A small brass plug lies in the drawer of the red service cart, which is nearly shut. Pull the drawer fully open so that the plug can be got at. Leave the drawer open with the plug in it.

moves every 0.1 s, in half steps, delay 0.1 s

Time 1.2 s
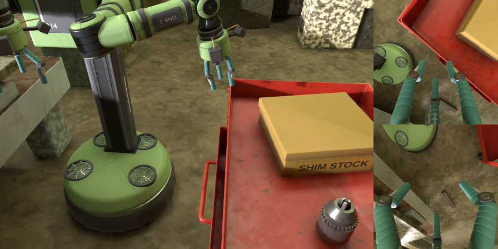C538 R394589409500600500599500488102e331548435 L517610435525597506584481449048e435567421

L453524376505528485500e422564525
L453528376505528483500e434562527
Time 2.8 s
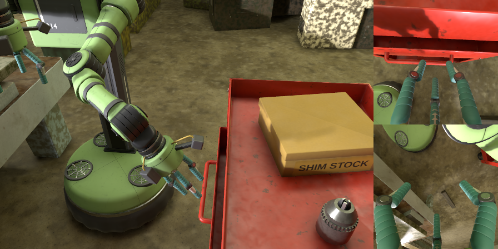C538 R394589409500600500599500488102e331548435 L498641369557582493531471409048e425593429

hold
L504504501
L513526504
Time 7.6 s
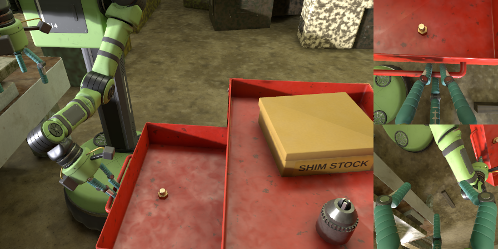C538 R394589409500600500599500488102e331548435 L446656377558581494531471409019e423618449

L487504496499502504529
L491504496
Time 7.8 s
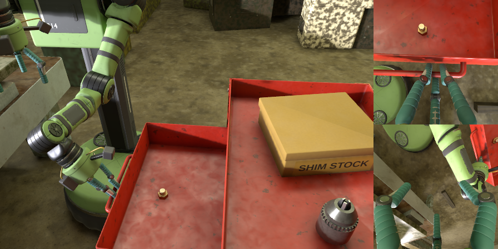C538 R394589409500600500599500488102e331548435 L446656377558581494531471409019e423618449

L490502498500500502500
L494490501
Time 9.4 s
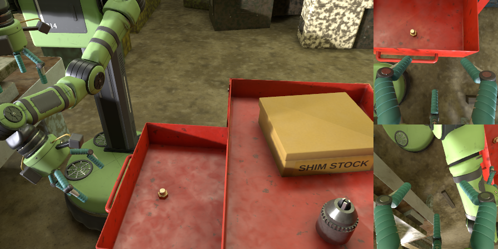C538 R394589409500600500599500488102e331548435 L435635363557582494531471409102e423598433

hold
hold
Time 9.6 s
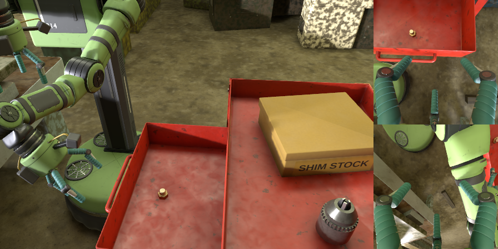C538 R394589409500600500599500488102e331548435 L435634363557582493530471409102e423598433

hold
hold
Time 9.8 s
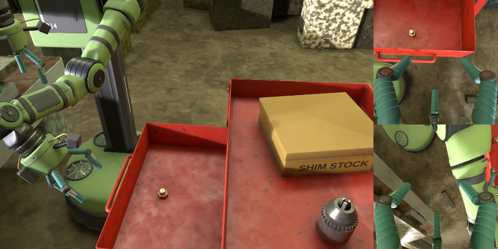C538 R394589409500600500599500488102e331548435 L435634363557582493530471409102e423598433

hold
hold
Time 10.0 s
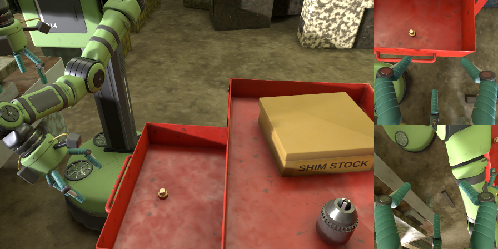C538 R394589409500600500599500488102e331548435 L435634363557582493530471409102e423598433

hold
hold
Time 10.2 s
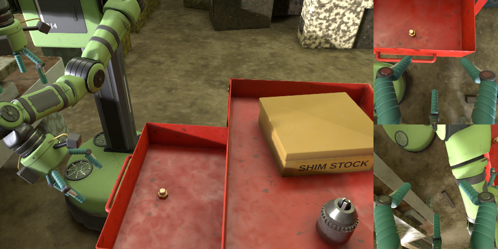C538 R394589409500600500599500488102e331548435 L435634363557582493530471409102e423598433

hold
hold
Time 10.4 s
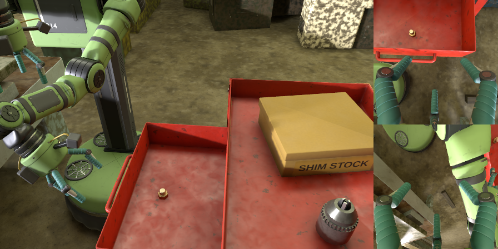C538 R394589409500600500599500488102e331548435 L435634363557582493530471409102e423598433

done
